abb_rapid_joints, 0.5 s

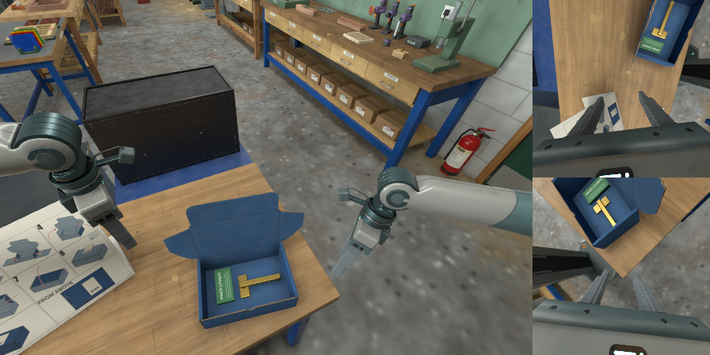R joints 63 54 -84 124 81 -75 8, 428 -199 147, -15 25 -96, 84 -48 -26, 56. L joints 95 67 -99 135 85 -86 17, 441 330 281, 5 2 -100, -78 -63 -5, 81. Torso joints 891. Base. Head 0 46. Camera 136 0 767, 69 0 -72, 0 -100 0
T_ROB_R: MoveAbsJ [62.8,54.1,-83.6,124.1,81.3,-75.2,8.5], vmax, fine, tool0;
T_ROB_R: g_MoveTo 56.0;
T_ROB_L: MoveAbsJ [95.1,67.0,-99.3,134.7,85.1,-85.6,16.8], vmax, fine, tool0;
T_ROB_L: g_MoveTo 80.6;
Set_torso [891.1];
Set_base [0.0,0.0,0.0];
Set_head [0.1,45.8];

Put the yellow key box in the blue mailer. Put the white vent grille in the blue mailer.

T_ROB_R: MoveAbsJ [62.8,54.0,-83.7,124.4,81.1,-75.3,8.9], vmax, fine, tool0;
T_ROB_L: MoveAbsJ [95.2,67.4,-99.3,134.9,85.1,-85.5,16.7], vmax, fine, tool0;
Set_base [-30.8,63.4,0.1];
